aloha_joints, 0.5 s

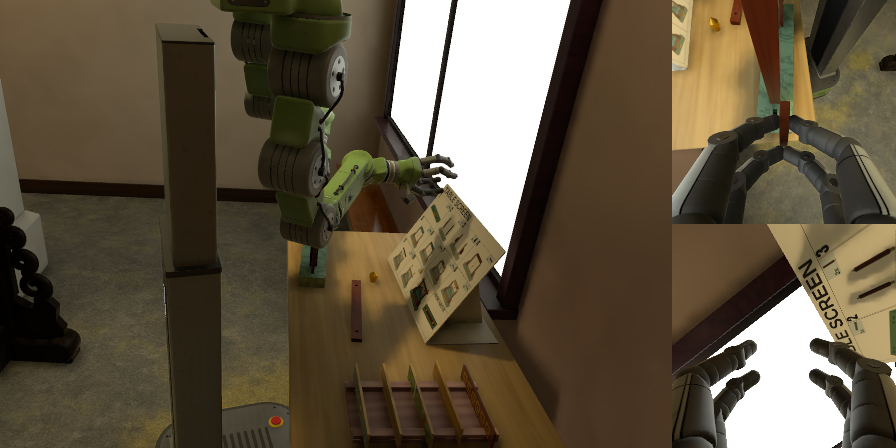R joints -49 -14 32 83 90 64 88, 561 62 349, 99 -4 -13, -8 58 -81, 53, tips 18 -35 146, 18 34 146, -18 35 147, -18 -35 146. L joints 54 21 39 19 131 146 49, 339 489 160, -18 -51 -84, -94 33 0, 4, tips 18 10 146, 18 -10 147, -18 -5 145, -18 5 145. Torso joints 833. Base. Camera -203 -1124 842, 33 84 -43, 94 -33 8
[0.943, 0.366, 0.689, 0.339, 2.291, 2.540, 0.860, 0.03, 0.018, 0.010, 0.146, 0.018, -0.010, 0.147, -0.018, -0.005, 0.145, -0.018, 0.005, 0.145, -0.858, -0.239, 0.554, 1.452, 1.574, 1.109, 1.542, 0.42, 0.018, -0.035, 0.146, 0.018, 0.034, 0.146, -0.018, 0.035, 0.147, -0.018, -0.035, 0.146, 0.833, 0.000, 0.000, 0.000]

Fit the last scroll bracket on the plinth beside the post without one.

[0.898, 0.264, 0.663, 0.469, 2.365, 2.482, 0.948, 0.00, 0.018, -0.006, 0.138, 0.017, 0.014, 0.134, -0.018, 0.015, 0.134, -0.018, -0.014, 0.134, -0.857, -0.239, 0.554, 1.452, 1.575, 1.108, 1.542, 0.42, 0.018, -0.035, 0.146, 0.018, 0.034, 0.146, -0.018, 0.035, 0.147, -0.018, -0.035, 0.146, 0.833, 0.000, 0.000, 0.000]
